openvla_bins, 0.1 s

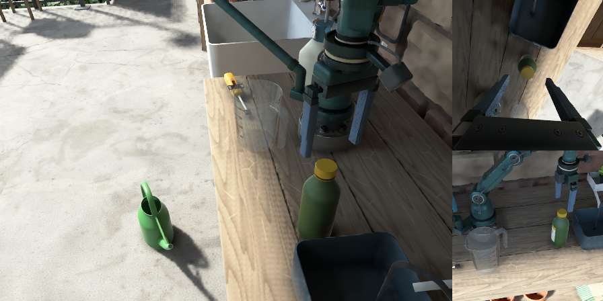R 168 -13 566, 3 78 63, -94 24 -25, 80. Camera 572, -3 -78 -63

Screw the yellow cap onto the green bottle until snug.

128 127 128 128 128 128 255
